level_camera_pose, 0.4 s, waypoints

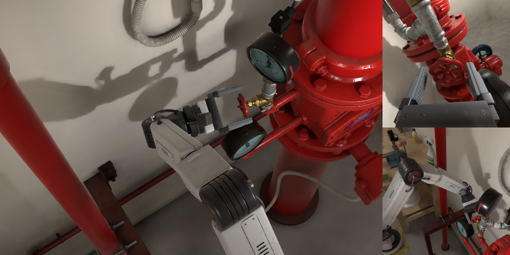R 64 1246 565, 95 0 31, 29 31 -91, 61. Camera 2429, -3 92 38, 100 3 0
R516811391595500531529531409061

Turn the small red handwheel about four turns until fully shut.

R516812391595500531528463412061
